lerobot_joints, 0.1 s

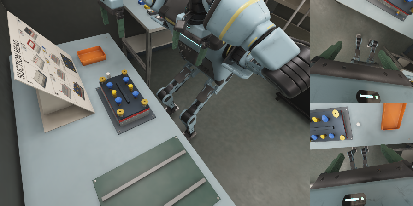R joints 158 34 -91 95 -60 105 -115, 472 -158 237, 0 0 -100, 0 -100 0, 110. L joints 155 36 -76 118 129 -104 91, 342 128 230, 0 0 -100, 0 -100 0, 110. Torso joints 303. Base. Camera 768 436 589, -42 -44 -79, -77 63 6
{"right_j1.pos": 157.8, "right_j2.pos": 33.8, "right_j3.pos": -91.0, "right_j4.pos": 94.8, "right_j5.pos": -59.6, "right_j6.pos": 104.9, "right_j7.pos": -115.1, "right_grip.pos": 100, "left_j1.pos": 155.4, "left_j2.pos": 35.6, "left_j3.pos": -76.2, "left_j4.pos": 117.8, "left_j5.pos": 129.2, "left_j6.pos": -104.1, "left_j7.pos": 90.5, "left_grip.pos": 100, "t1.pos": 303.5, "forward.pos": 0.0, "left.pos": 0.0, "turn_left.pos": 0.0}

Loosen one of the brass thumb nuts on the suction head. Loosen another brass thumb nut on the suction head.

{"right_j1.pos": 157.8, "right_j2.pos": 33.9, "right_j3.pos": -91.0, "right_j4.pos": 94.9, "right_j5.pos": -59.6, "right_j6.pos": 104.9, "right_j7.pos": -115.2, "right_grip.pos": 100, "left_j1.pos": 155.5, "left_j2.pos": 35.4, "left_j3.pos": -76.2, "left_j4.pos": 117.7, "left_j5.pos": 129.2, "left_j6.pos": -104.1, "left_j7.pos": 90.6, "left_grip.pos": 100, "t1.pos": 303.5, "forward.pos": 21.0, "left.pos": 31.0, "turn_left.pos": -2.6}
